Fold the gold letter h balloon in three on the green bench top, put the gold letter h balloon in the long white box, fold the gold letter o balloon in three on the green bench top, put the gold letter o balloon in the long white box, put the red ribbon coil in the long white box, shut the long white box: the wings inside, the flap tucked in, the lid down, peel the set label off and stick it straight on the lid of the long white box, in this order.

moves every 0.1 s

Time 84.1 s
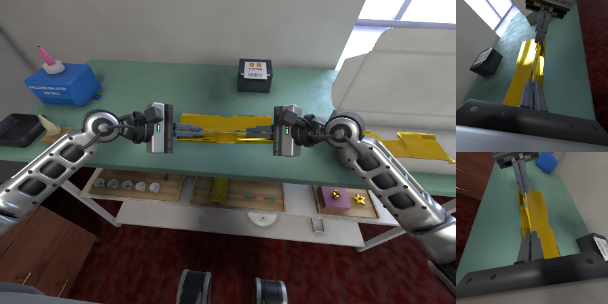C551 R513593338425548546503433574001e592590255 L482594339581546538497567426002e394583263

R499500500 L499500500
hold
hold
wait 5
R500500500499500500500 L500501500499500500500
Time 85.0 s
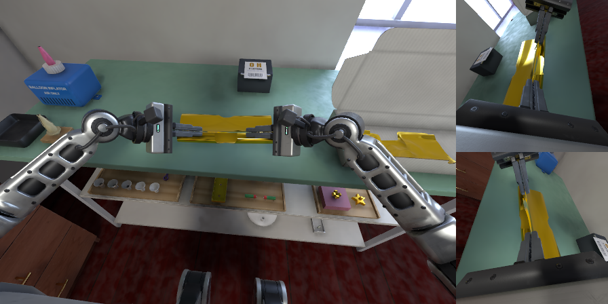C551 R513593338425548546503433574001e592590255 L482594339581546538497567426002e394583263

R500504503493500500500 L500504503493500500500
R500508506487500501500 L500507507487500500500
R501510508484500501500 L500509508484500501500
R500509507485500500500 L500508507485500501511
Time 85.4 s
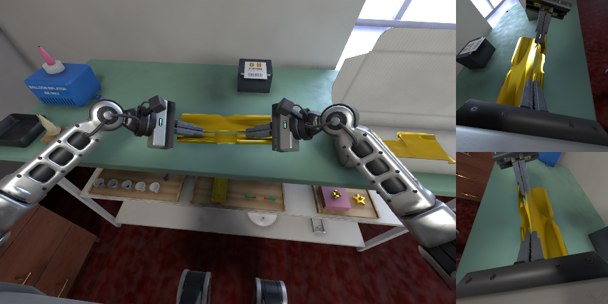C551 R513597340424555536504448586001e590588260 L482597342580553528496551414002e396583268

R500505504491500500500 L498503503488500501500
L496496500491500500517
L495493500492500500500
L495493502492500500516
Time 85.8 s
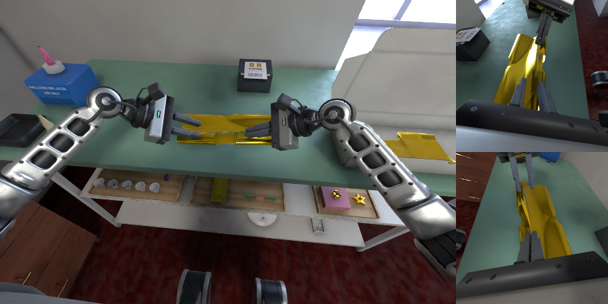C550 R513597341424556533504453588001e589587262 L480596342580556521496540408024e397581272

L495493505489500500500
L496492509486500501518
L499492513485500501500
L502495515484500500518
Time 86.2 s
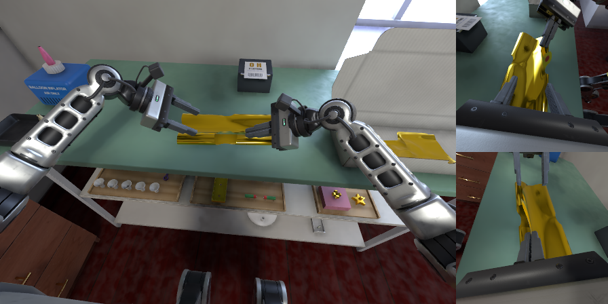C551 R513597341424556533504453588001e589587262 L479592347579560507496518402072e400578280

L506499516484500500500
L509500516485500501500
L506500510491500501500
hold
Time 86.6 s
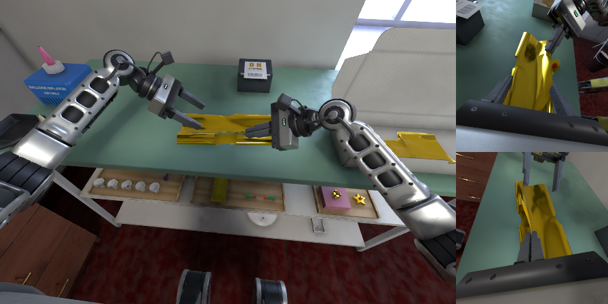C551 R513598341424556533504453588001e589587262 L482592352579562496495500400076e409574290

hold
L500500500
hold
L500503500500500500495
L501510500
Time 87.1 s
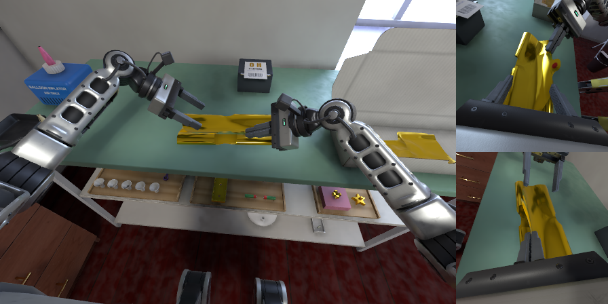C551 R513597341424556533504453588001e589587262 L482592352579562496495500400075e409574290

R500501501 L502516499
R499501501499500500500 L501517499
R499501500 L500517500
R499501500499500500500 L500517500500500500497
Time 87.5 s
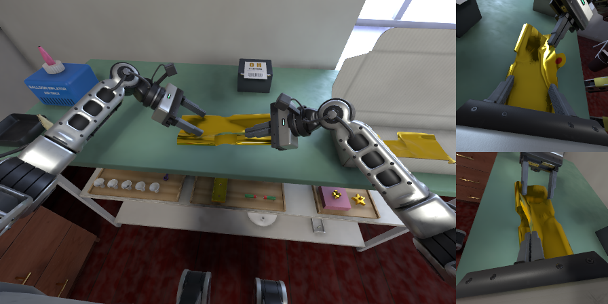C551 R512598341424557533504453588001e589587263 L482599352579562496495500400071e410577289

R499501500498500500512 L501515500
R501497499495500500500 L500508500
R504493499493500500514
R506492501491500500500
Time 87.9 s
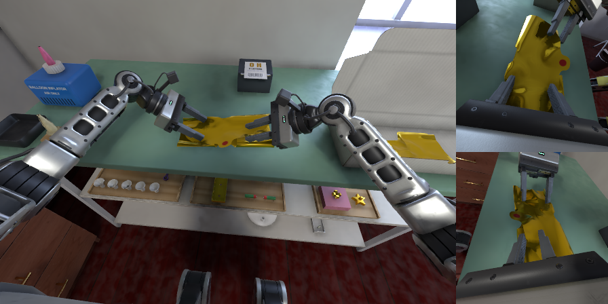C551 R513597341424559529504459591027e589586265 L482603352579561496495500400068e410578288

R506492504489500500519
R505491510486500500500 L500501500500500500503
R503493514484500500518
R498496517483500501500
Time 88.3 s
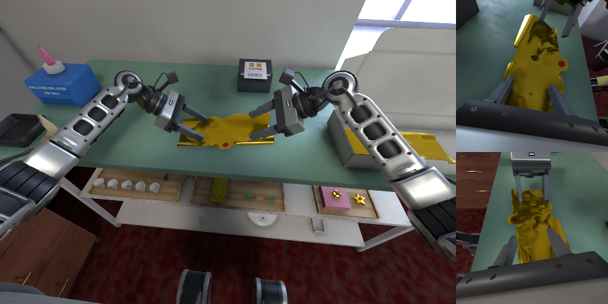C551 R515593345424563516504479598064e586580273 L482603352579561497495500400071e410578288

R495502518484500501507 L500500500500500500497
R495510515487500500500
R496517510492501500500
R498523504497501500500
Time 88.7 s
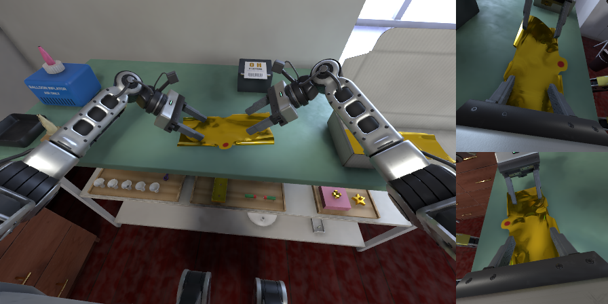C551 R513597351423564504504499600071e578575281 L482603352579561496495500400068e410578288

R500523501
R500514500500500499500
L500501500500500500503
R500501500500500500500
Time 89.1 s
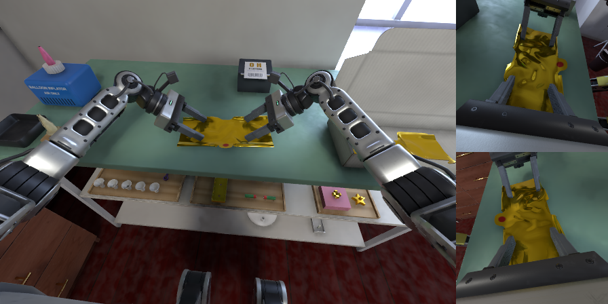C550 R513603351423564503504500600071e577576281 L482603352579561497495500400071e410578288

L500501500500500500497
hold
hold
hold
hold
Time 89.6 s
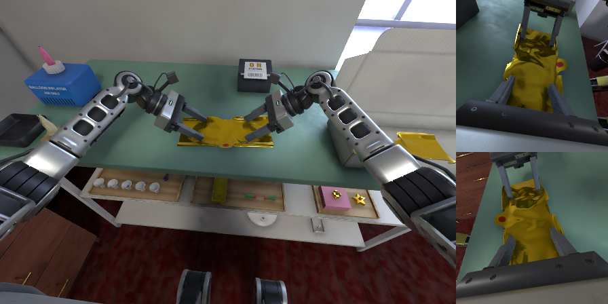C550 R513603351423564503504500600071e577576281 L482603352579561496495500400068e410578288

R505491499500500500515 L495491497500500501510
R510483498500500500519 L489483495500500501514
R516486498 L484487497
R520498499 L481498499
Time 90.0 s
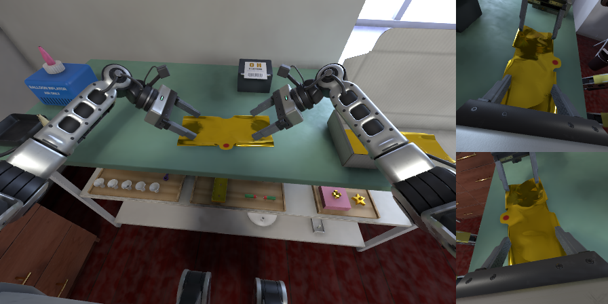C550 R519599350423564504504500600090e581575280 L477599350578562497496500400082e406576287

R515510500 L486510500
R507516500 L493517500
R502512500e496505498 L498512500
R500504497 L499504498
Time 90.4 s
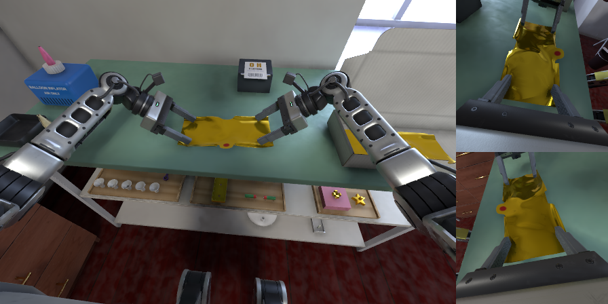C551 R522603350423564503504500600090e581577279 L474604350579562496495500400082e405577285

R499501484500501499500 L499502486
R499501471500502499500 L499502473500502500500e487507481
R499501465500502500500 L499502467e485507478
R498501464 L499502467500502500500
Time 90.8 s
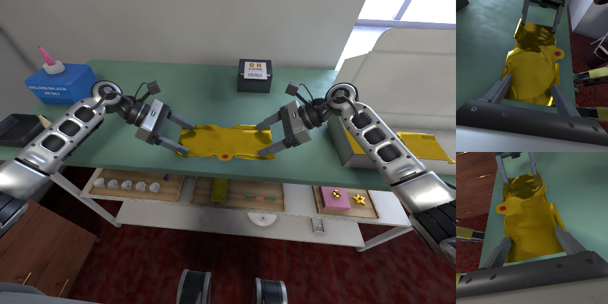C550 R521603338424564506507499600090e587582270 L473603339579561495494500400082e400579278

R498501464499502500500 L499502467500503500500
R499501464499502500500 L499502467
R499501467500501500500 L499502469500502501500
R498501470500501500500 L499502472499502501500
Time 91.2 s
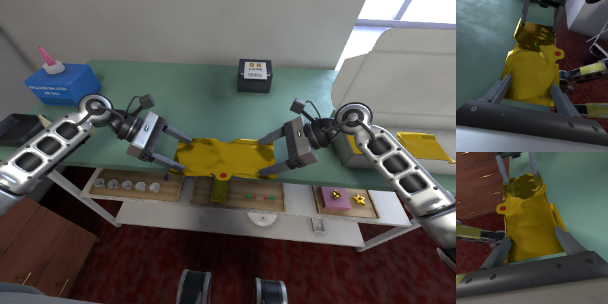C550 R520603323424564508510500600090e595586258 L472604326579562493491500400082e393579269

R499501474e509506479 L499502476500502500500
R499501478500501500500 L499501479500502500500
R499500487 L500501488
L500501496
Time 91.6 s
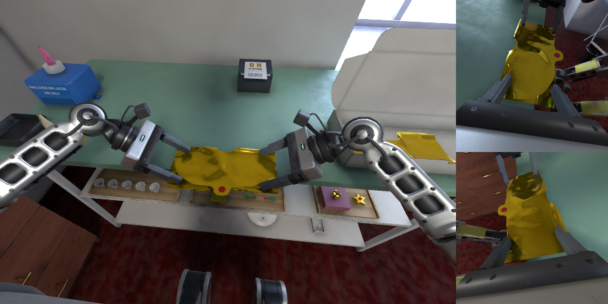C550 R520603315424564509511499599090e598587251 L472603319579561492489501401082e389577264

hold
hold
hold
hold
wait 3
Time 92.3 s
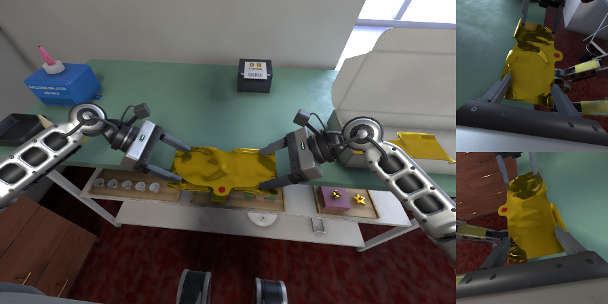C551 R520603315424564509511500599090e598587251 L472603319579561492489501401082e389577264

L499489499
L498478499502500500493
L497479499507500499500
L496487498512501498492
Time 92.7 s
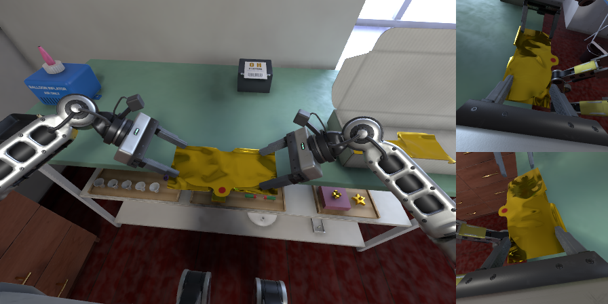C551 R520603315424564509511500599090e598587251 L471597319579561495489505401075e386575263

L496493497515501497500
L495495497516501496492
L495495497517501496500
L495495497517500497492
